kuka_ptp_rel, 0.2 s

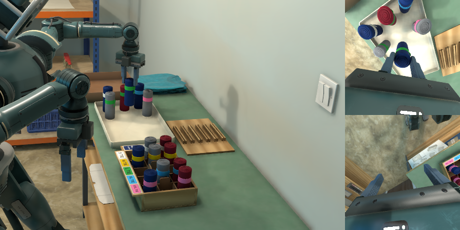R joints 113 74 -90 126 -71 104 -126, 329 -297 281, 0 0 -100, 0 100 0, 110. L joints 87 104 -85 96 91 -91 -114, 291 596 175, 1 1 -100, 96 -29 0, 41. Torso joints 373. Base. Camera 669 -1400 921, -9 91 -40, 99 12 6

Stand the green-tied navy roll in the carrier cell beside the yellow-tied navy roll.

L: PTP_REL {A1 0.76, A2 -1.53, A3 3.96, A4 5.98, A5 1.31, A6 -4.40, A7 7.66}
L: GRIP(32.1)
